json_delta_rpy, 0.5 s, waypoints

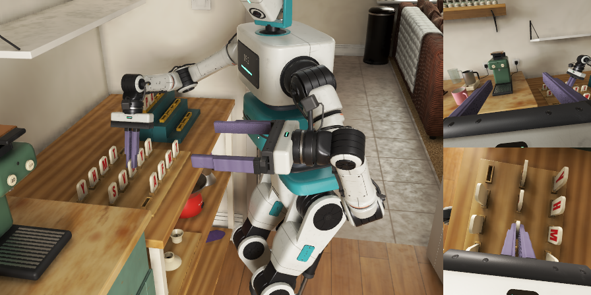R 510 -98 53, 16 32 -93, 90 -44 0, 7. L 363 452 366, 85 -52 -7, -52 -85 5, 128. Base. Camera 529 1238 760, -21 -87 -45, -97 25 -3

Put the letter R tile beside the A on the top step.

{"right": {"position": {"x": -12.9, "y": -39.3, "z": 85.1}, "rotation": {"roll": 0.5, "pitch": 0.0, "yaw": 0.4}, "grip": 0.00}, "left": {"position": {"x": 0.7, "y": -0.2, "z": 0.2}}}
